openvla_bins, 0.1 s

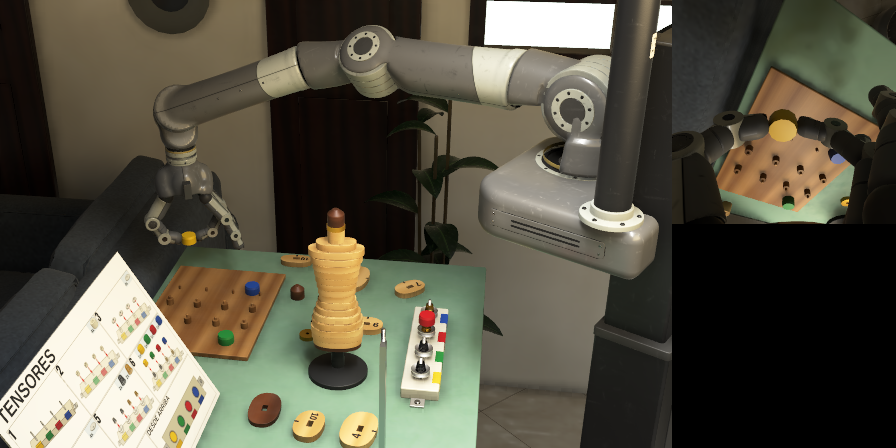R -296 33 1921, 1 89 45, 96 -13 23, 25, tips 0 -26 158, 30 95 176, 0 22 160, -30 95 176. Base. Camera 981, -1 -89 -45

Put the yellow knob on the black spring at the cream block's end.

128 124 126 128 128 128 17 128 128 128 128 128 128 128 128 128 128 128 128 128 128 128
